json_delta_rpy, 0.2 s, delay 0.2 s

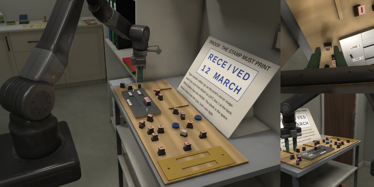R 561 286 62, 0 0 -100, -36 -93 0, 30. Base. Camera 108 -727 554, 36 81 -46, 91 -41 0

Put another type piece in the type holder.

{"arm": {"position": {"x": -0.4, "y": -0.7, "z": -7.7}}}
